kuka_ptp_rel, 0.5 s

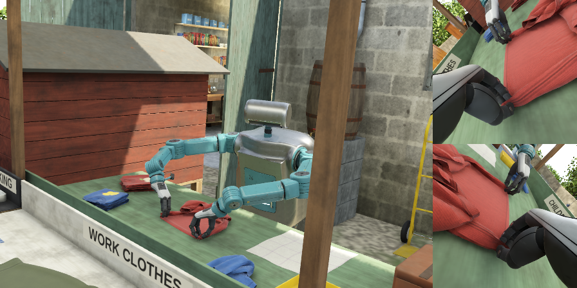R joints 96 38 -87 77 111 -50 -43, 630 -130 15, 4 11 -99, 33 94 11, 2, tips 17 43 119, 20 58 122, 4 62 123. L joints 103 35 -98 70 123 -47 -49, 646 135 14, 3 -9 -100, -35 93 -9, 4, tips 16 -41 120, 21 -57 122, 4 -63 123. Torso joints 167. Base. Camera 1740 1305 718, -68 -70 -20, -72 69 6

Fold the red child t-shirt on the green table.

R: PTP_REL {A1 -0.03, A2 -0.42, A3 -0.69, A4 -0.57, A5 2.02, A6 1.53, A7 -1.41}
R: GRIP(0.0)
R: SET_thumb({thumb_x -0.3, thumb_y -3.3, thumb_z 3.8})
R: SET_index({index_x 0.5, index_y 0.4, index_z 2.1})
R: SET_middle({middle_x 0.0, middle_y -2.9, middle_z 0.5})
L: PTP_REL {A1 -0.01, A2 -0.17, A3 -0.80, A4 -0.21, A5 2.53, A6 1.68, A7 -1.94}
L: GRIP(0.0)
L: SET_thumb({thumb_x -0.3, thumb_y -2.1, thumb_z 0.0})
L: SET_index({index_x 0.3, index_y 3.7, index_z 0.0})
L: SET_middle({middle_x -0.1, middle_y 4.1, middle_z 0.0})
